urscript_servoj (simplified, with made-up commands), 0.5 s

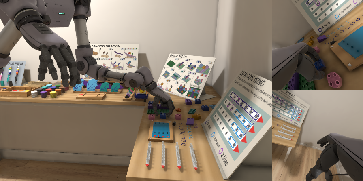R joints 7 24 133 21 -101 16, 451 -330 308, 0 0 -100, 100 0 0, 96, tips 15 -12 123, 26 105 124, 5 106 125, -16 106 122, -40 102 103. L joints 2 -3 83 -19 -51 27, 495 281 21, 1 0 -100, -94 -35 0, 41, tips 15 -19 124, 23 -74 126, 5 -75 125, -11 -40 66, -27 -38 59. Torso joints 633. Base. Camera 888 -720 414, -46 85 -25, 88 48 -1
right: servoj([0.1302, 0.4143, 2.3288, 0.3627, -1.7576, 0.2837])
right: rq_move(0)
right: set_thumb([0.015, -0.012, 0.123])
right: set_index([0.026, 0.105, 0.124])
right: set_middle([0.005, 0.106, 0.125])
right: set_ring([-0.016, 0.106, 0.122])
right: set_little([-0.040, 0.102, 0.103])
left: servoj([0.0374, -0.0593, 1.4531, -0.3388, -0.8916, 0.4769])
left: rq_move(147)
left: set_thumb([0.015, -0.019, 0.124])
left: set_index([0.023, -0.074, 0.126])
left: set_middle([0.005, -0.075, 0.125])
left: set_ring([-0.011, -0.040, 0.066])
left: set_little([-0.027, -0.038, 0.059])
set_torso([0.633])
set_base([0.000, 0.000, 0.0000])

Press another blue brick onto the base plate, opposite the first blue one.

left: rq_move(188)
left: set_thumb([0.015, -0.026, 0.124])
left: set_index([0.022, -0.066, 0.125])
left: set_middle([0.005, -0.065, 0.125])
left: set_ring([-0.012, -0.040, 0.065])
set_base([0.000, 0.000, 0.0001])
